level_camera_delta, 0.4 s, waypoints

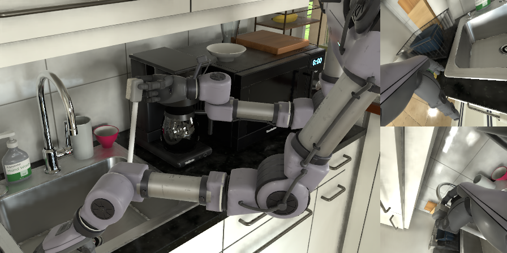R -139 382 1036, -73 -13 -67, -68 16 71, 18, tips 15 23 124, 22 69 125, 5 44 71, -11 41 63, -27 39 56. L -248 650 670, 0 100 0, 99 0 -16, 96, tips 15 12 123, 26 -105 124, 5 -106 125, -16 -106 122, -40 -102 103. Base. Camera 725, 0 43 90, 100 0 0

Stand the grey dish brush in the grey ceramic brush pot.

R501501501501500499485t500505499i500497500m500500499r500500499l500500500 L502501500500500500500 B503500505
